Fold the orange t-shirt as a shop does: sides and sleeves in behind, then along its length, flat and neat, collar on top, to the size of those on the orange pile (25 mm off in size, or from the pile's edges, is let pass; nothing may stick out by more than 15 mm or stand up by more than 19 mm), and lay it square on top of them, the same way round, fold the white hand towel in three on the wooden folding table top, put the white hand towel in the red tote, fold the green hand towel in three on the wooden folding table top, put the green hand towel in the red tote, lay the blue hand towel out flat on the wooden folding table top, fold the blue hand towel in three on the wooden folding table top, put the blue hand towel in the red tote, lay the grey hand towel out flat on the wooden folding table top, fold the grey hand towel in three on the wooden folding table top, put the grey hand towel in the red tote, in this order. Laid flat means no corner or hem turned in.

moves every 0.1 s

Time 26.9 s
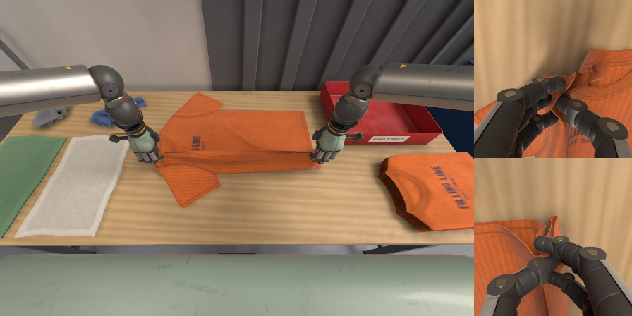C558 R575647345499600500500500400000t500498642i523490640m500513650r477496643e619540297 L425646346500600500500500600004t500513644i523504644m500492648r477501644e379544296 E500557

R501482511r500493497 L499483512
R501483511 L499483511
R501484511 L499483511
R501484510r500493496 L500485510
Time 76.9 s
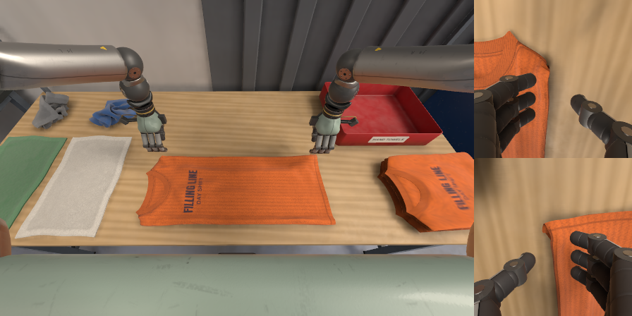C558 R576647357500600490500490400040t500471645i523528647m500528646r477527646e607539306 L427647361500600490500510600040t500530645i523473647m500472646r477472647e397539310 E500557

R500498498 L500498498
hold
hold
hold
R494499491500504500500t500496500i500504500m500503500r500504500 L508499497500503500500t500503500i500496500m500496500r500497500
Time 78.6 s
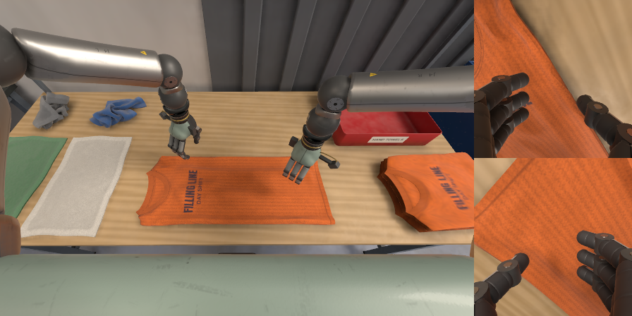C558 R552646329500600498439498421055t500463645i523535647m500535646r477535646e612542303 L457646356499600497561503579054t500537645i523465646m500465646r477464647e409536316 E500557

R478500475501516500500 L526499495502516499500
R476500476501516500500 L527500494501516499500
R475501477501516499500 L527501494501516499500
R473502479501517500500e477504515 L528502494501516499500e524499506
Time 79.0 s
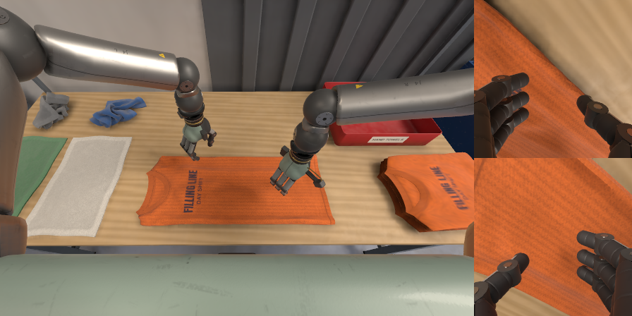C558 R543646320500600499423500436055t500463645i523535647m500535646r477535646e606544307 L467646354499600499577501564054t500537645i523465646m500465646r477464647e417535318 E500557

R471502479500517500500 L529502494500516499500
R470503480500516500500 L529502494500516500500
R469504481500516500500 L530503494500516500500
R469504481500517500500 L531504494500516499500
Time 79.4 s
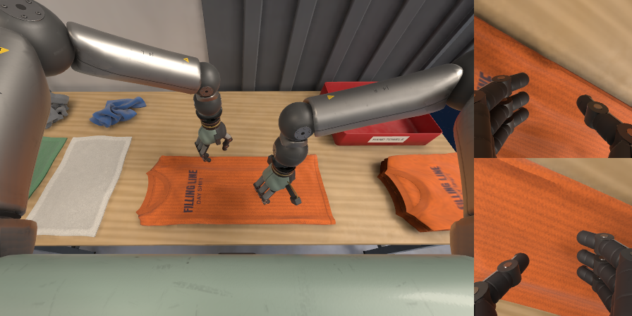C558 R529648311501600500409501459055t500463645i523535647m500535646r477535646e595547314 L482648352500600500591501541054t500537645i523465646m500465646r477464647e428534320 E500557

R469504481499517500500e465502513 L531504494500517499500e516503503
R469505481500517501500e462495512 L529505494501516500500e529504503
R470506482500516500500 L528506495501516501500e532503502
R473508483500515500500 L527508495500516500500e530505501
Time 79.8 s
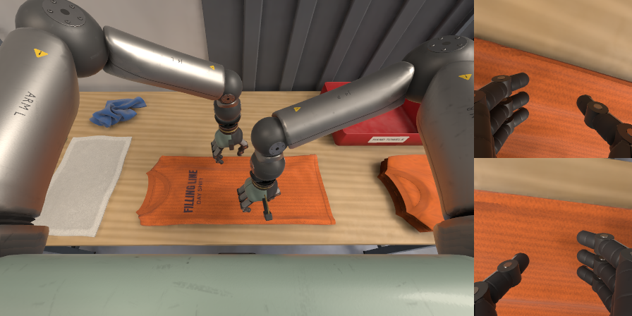C558 R517650304500600500402500481055t500463645i523535647m500535646r477535646e579547320 L493650350500600500598500520054t500537645i523465646m500465646r477464647e440536321 E500557

R475510485500515500500 L525510495500514499500
R478512488500511501500 L521512497500510500500
R481513490500506501500 L518513497500506500500
R489508494 L510508497
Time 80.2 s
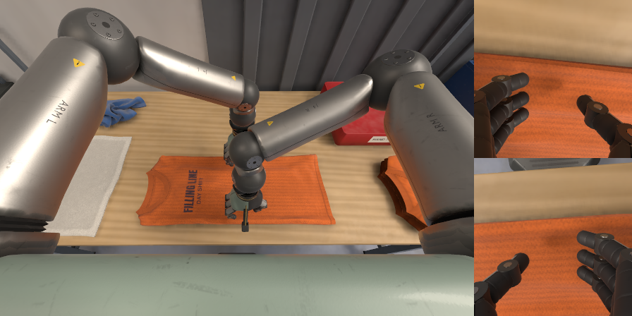C558 R507655299500600500400500499055t500463645i523535647m500535646r477535646e567554321 L504655349500600500600500501054t500537645i523465646m500465646r477464647e450539322 E500557

L503502498
R500499499500500500500
hold
hold
hold
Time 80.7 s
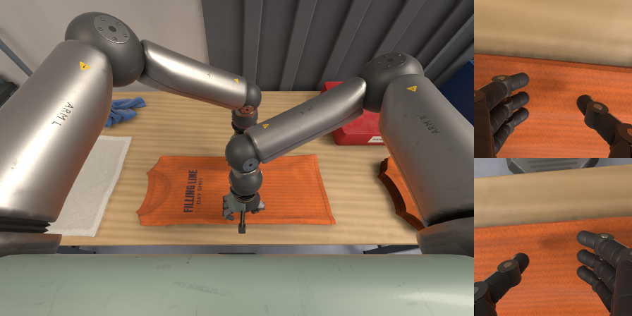C558 R505656298500600500400500500055t500463645i523535647m500535646r477535646e566554321 L506656348500600500600500500054t500537645i523465646m500465646r477464647e451540321 E500557

R500500500 L499499500
R500500501 L499500501
hold
hold
hold
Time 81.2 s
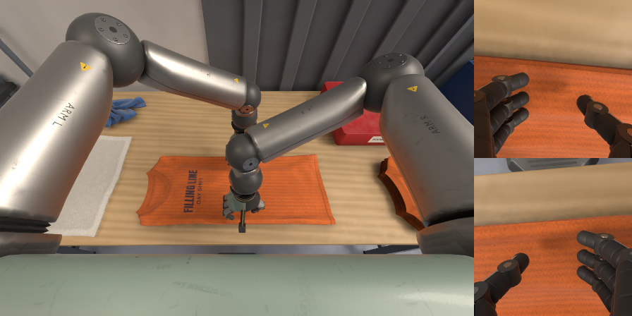C558 R505657298500600500400500500055t500463645i523535647m500535646r477535646e567554321 L505656349500600500600500500054t500537645i523465646m500465646r477464647e451540321 E500557

R500502499 L499501499
R500504499 L499503499
R500506499 L500506499
R499508499 L500508499500501500500
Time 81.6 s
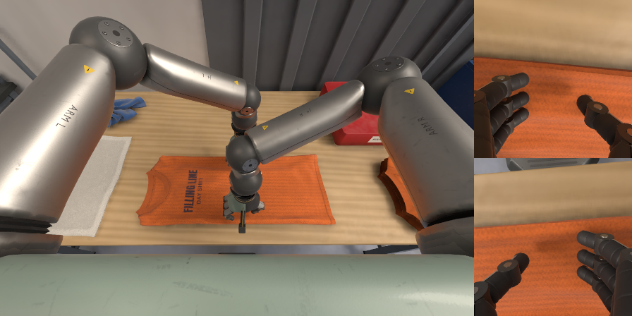C558 R505659298500600500400500500055t500463645i523535647m500535646r477535646e567556321 L505659349500600500600500500054t500537645i523465646m500465646r477464647e451541322 E500557

R500509499 L500509499
R500509499 L500509499e500513501
R500507499 L500507499e499512501
R499505499 L499505499e498511501
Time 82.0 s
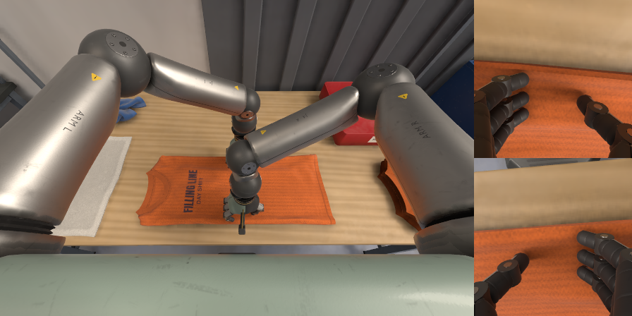C558 R505662298500600500400500500055t500463645i523535647m500535646r477535646e566559321 L505662349500600500600500499054t500537645i523465646m500465646r477464647e451545322 E500557

hold
R500500499
L500499499501500500500
hold
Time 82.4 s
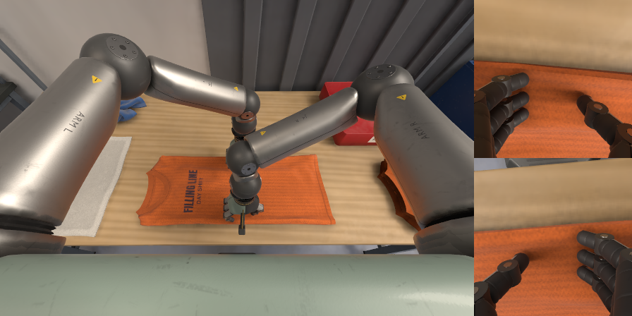C558 R505663298500600500400500500055t500463645i523535647m500535646r477535646e566559321 L505663349500600500600500499054t500537645i523465646m500465646r477464647e451547322 E500557

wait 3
R500500499 L500500499
R500502499 L500501499
R500503499 L500503499
R500502499 L499503499
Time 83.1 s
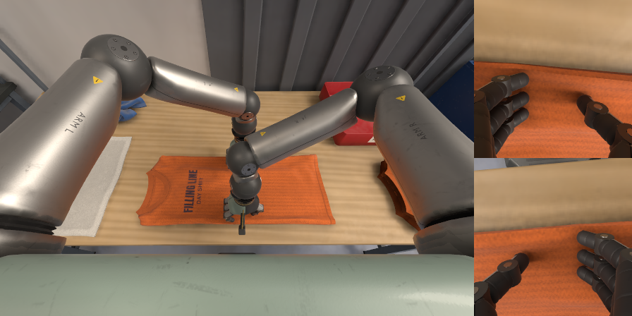C558 R505664298500600500400500500055t500463645i523535647m500535646r477535646e566560321 L505663349500600500600500499054t500537645i523465646m500465646r477464647e451547322 E500557

R499502499 L499503499
R499502499
R500502499 L500502499
Ri500501500
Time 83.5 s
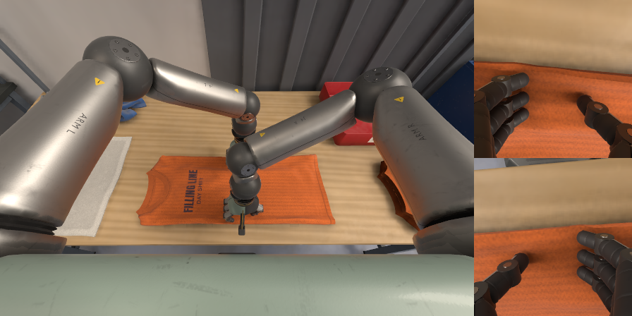C558 R505665299500600500400500500055t500463645i523535647m500535646r477535646e566560321 L505664349500600500600500500054t500537645i523465646m500465646r477464647e451548322 E500557

Lt500501500i500499501m500499501
R500502500
Rr500501500
Li500499500m500499500
hold
Rm500501500
Rm500502501
Rm500500501 Lt500500499r500501500
Rt500504500i500496500m500496500r500496500 L499502499t500496500i500504500m500504500r500504500
Rt500505500i500495500m500495500 Lt500495500i500505500m500505500r500505500
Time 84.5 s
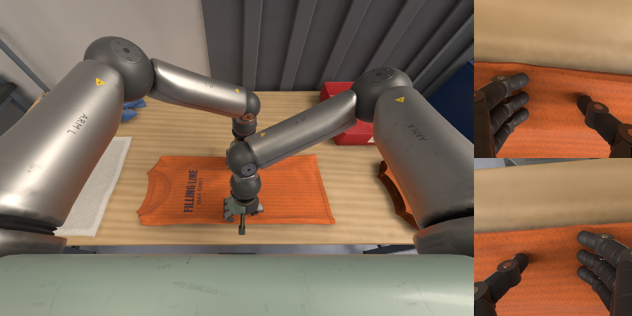C558 R505665299500600500400500500055t500463645i523535646m500535647r477535646e566561321 L505664349499600500600501500054t500537645i523465646m500465647r477464647e451548322 E500557

Rm500495500r500495500 Lm500505500r500505500
Rt500505500i500495500m500495500r500495500 L500503499t500495500i500505500m500505500r500505500
R501502499t500505500i500495500m500495500 Lt500495500i500505500m500505500r500505500
Rt500505500i500495500m500495500r500496500 L501502498t500495500m500505500r500505500
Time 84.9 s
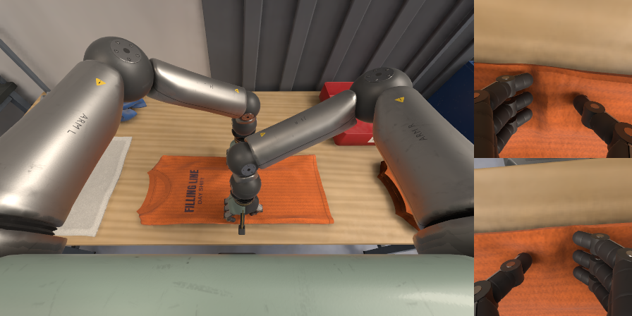C558 R505665299500600500400500500045t500467645i523530647m500530647r477530646e566561321 L505664350499600500600501500045t500532645i523470646m500470647r477469647e452548322 E500557

Rt500505500i500495500m500495500r500496500 Lt500495500i500505500m500505500r500505500
Rt500505500i500495500m500495500r500496500 Lt500495500i500505500m500505500r500505500
Rt500505500i500495500m500495500r500496500 Lt500495500i500505500m500505500r500505500
Rt500505500i500495500m500495500r500496500 Lt500495500i500504500m500505500r500505500
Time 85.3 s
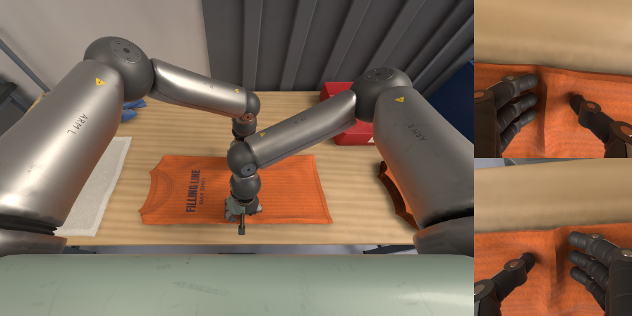C558 R505665299500600500400500500037t500471645i523525647m500525647r477526646e566561321 L505664349500600500600500499035t500528645i523475646m500475646r477474647e452548322 E500557

Rt500505500i500495500m500495500r500496500 Lt500495500i500504500m500505500r500505500
Rt500505500i500495500m500495500r500496500 Lt500495500i500504500m500505500r500505500
Rt500505500i500495500m500495500r500496500 Lt500495500i500504500m500505500r500505500
Rt500505500i500495500m500495500r500496501 Lt500495500i500504500m500505500r500505500
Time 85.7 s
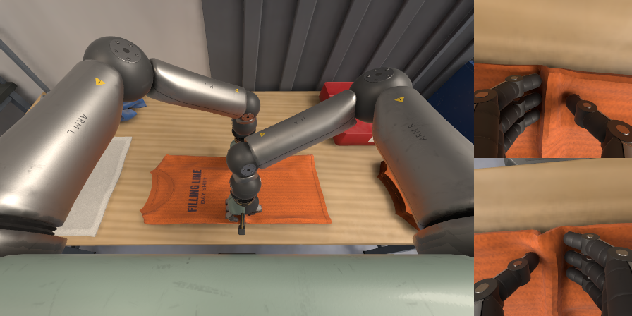C558 R505665299500600500400500500028t500475645i523520647m500520647r477522646e566561321 L505664349500600500600500499026t500523645i523479646m500480646r477479647e451548322 E500557

Rt500505500i500495500m500495500r500496501 Lt500495500i500504500m500505500r500505500
Rt500505500i500495500m500495500r500496500 Lt500495500i500504500m500505500r500505500
Rt500505500i500495500m500495500r500495500 Lt500494500i500504500m500505500r500505500
Rt500506500i500495500m500495500r500495500 Lt500494500i500504501m500505500r500505500
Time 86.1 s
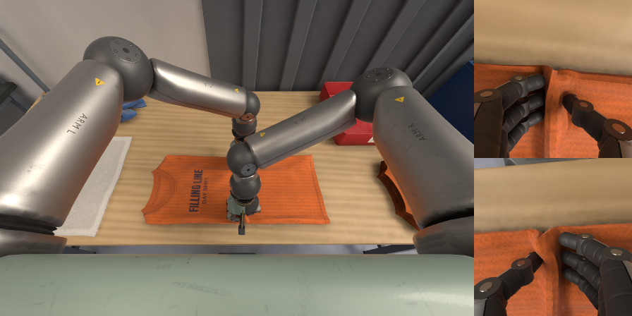C558 R505665299500600500400500500020t500479645i523515647m500516647r477518647e566560321 L505664349500600500600500499018t500520645i523483646m500484647r477484647e451548322 E500557

Rt500506500i500495500m500494500r500495500 Lt500494500i500504501m500505500r500505500
Rt500506500i500494500m500494500r500495500 L499503499t500496499i500505500m500506500r500505500
R501502499t500506500i500494500m500494500r500494500 Lt500499500i500506500m500506500r500506500
Rt500500499i500494500m500493500r500494500 Lt500500499i500506499m500507499r500506499
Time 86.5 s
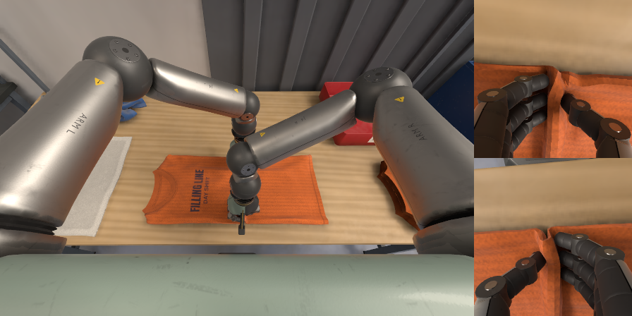C558 R505665299500600500400500500011t500484646i523510647m500512648r477513647e566560321 L505664350500600501600500499012t500517646i523487647m500487647r477488647e451548322 E500557

Ri500494499m500493499r500494499 Li500506499m500507499r500506499
Rt500500499i500493499m500492499r500493499 L501502498t500499499i500506499m500507499r500506499
Ri500493500m500492499 L501502498i500505500m500506500r500505500
Rt500501500i500494500m500497499r500494500 Li500505500m500506500r500505500
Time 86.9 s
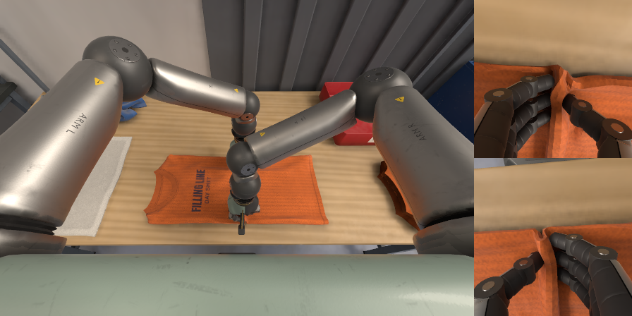C558 R505664299500600500400500500009t500481645i523505647m500507648r477508647e566560321 L505664349500600500600500499008t500518645i523493647m500493647r477493647e451548322 E500557

Ri500495499r500494500 Lt500499500i500505500m500507499r500505500
Rr500493500 Li500506500m500501499r500506500
R502502499t500507498i500495498m500494498r500496498 Lt500497499i500501499m500503498r500502499
Rt500514495i500491496m500491497r500493496 Lt500489496i500504497m500507497r500505497
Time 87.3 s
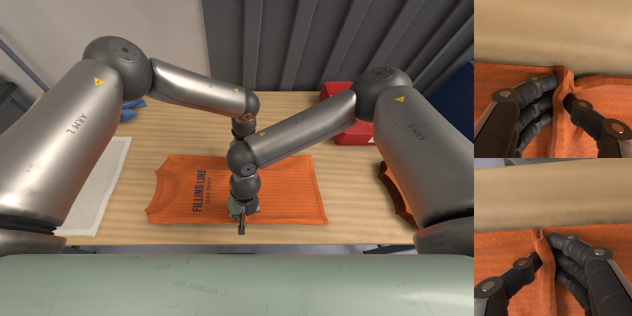C558 R505664299500600500400500500010t500480646i523503648m500507647r477505648e566560321 L505664349500600500600500499007t500519646i523496647m500495647r477497648e451548322 E500557

Rt500521491i500488494m500487495r500490494 Lt500482493i500508496m500511496r500508496
Rt500521491i500488494 Lt500479491i500510496m500513495r500510495
hold
Li500507497
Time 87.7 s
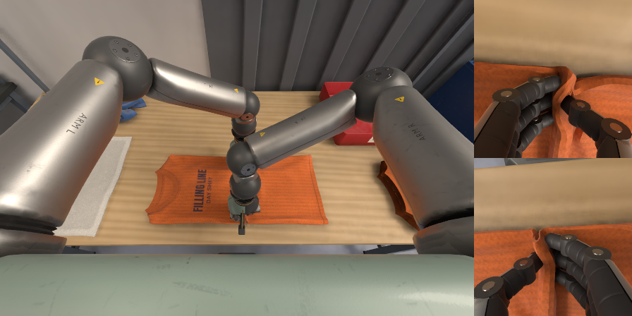C558 R505665299500600500400500500007t500481645i523500647m500505647r477503646e566560321 L505664349500600500600500499004t500517645i523500645m500495647r477499646e451548322 E500557

R500503498 L500503499
hold
R501502499
hold
L500502498
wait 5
L500503499
hold
hold
L500502499
hold
hold
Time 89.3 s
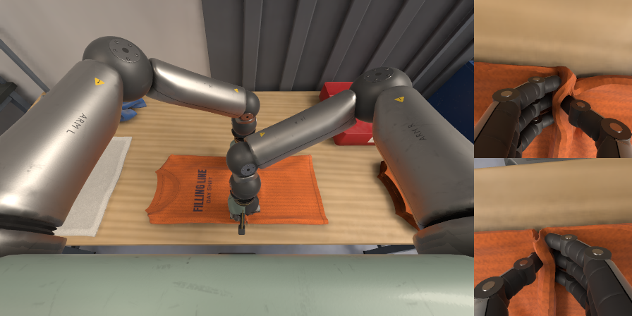C558 R505665299500600500400500500007t500481645i523500647m500505647r477503646e566560321 L505664349500600500600500499004t500517645i523500645m500495647r477499646e451548322 E500557

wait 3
L500503498
hold
hold
R501498498 L500498499
R501493498 L500493499
R500486498 L500487499
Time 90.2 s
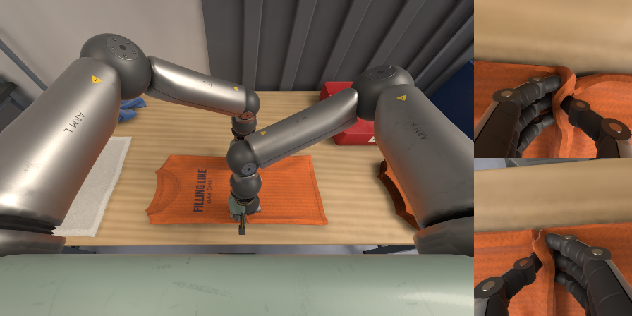C558 R505663298500600500400500500007t500481645i523500646m500505647r477503646e566560321 L505662349500600500600500499004t500516645i523500645m500495648r477500645e451547322 E500557

R500480498 L500481499
R500478498 L500478499
R500478498500500501500 L500478499499499501500
R500478500 L500478500
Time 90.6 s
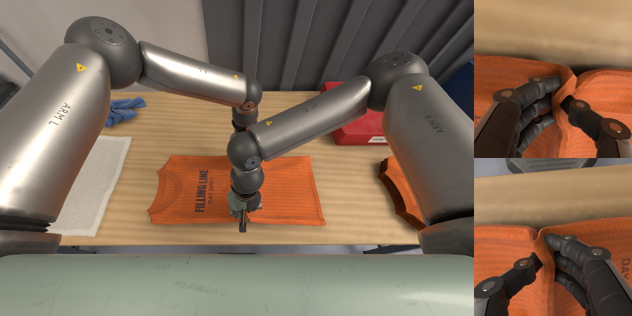C558 R505654298499600500400499500007t500481645i523500646m500505647r477503646e568554321 L505655349499600500600501500004t500516645i523500645m500495648r477500645e450541322 E500557

R501479499500500502500e504477500 L500478500500500502500
R500479499e501470499 L500478500
R500478499500500502500m500488494e505475498 L500478499500500502500
R499478498 L499478499500500502500
